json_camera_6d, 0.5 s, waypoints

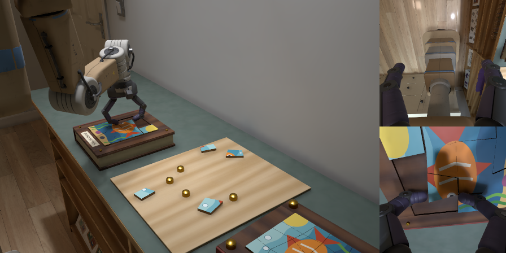R -206 -12 1168, 2 90 44, -92 19 -35, 46, tips 0 -31 130, 0 31 131. L -629 -131 814, 3 90 44, 84 -26 48, 126, tips 0 75 146, 0 -74 147. Base. Camera 551, -3 -90 -44
{"right": {"position": [-0.206, -0.012, 1.168], "rotation": [0.396, 0.397, -0.828, -0.918, 0.195, -0.346], "gripper": 0.046, "thumb": [0.000, -0.031, 0.130], "index": [0.000, 0.031, 0.131]}, "left": {"position": [-0.629, -0.131, 0.814], "rotation": [-0.546, -0.351, 0.761, 0.838, -0.259, 0.481], "gripper": 0.126, "thumb": [0.000, 0.075, 0.146], "index": [0.000, -0.074, 0.147]}, "base": [0.000, 0.000, 0.000]}

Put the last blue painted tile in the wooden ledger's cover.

{"right": {"position": [-0.168, -0.017, 1.147], "rotation": [-0.039, 0.442, -0.896, -0.999, 0.008, 0.048], "gripper": 0.047, "thumb": [0.000, -0.032, 0.130], "index": [0.000, 0.032, 0.131]}, "left": {"position": [-0.629, -0.131, 0.814], "rotation": [-0.546, -0.351, 0.761, 0.838, -0.259, 0.481], "gripper": 0.126, "thumb": [0.000, 0.075, 0.146], "index": [0.000, -0.074, 0.147]}, "base": [0.000, 0.000, 0.000]}
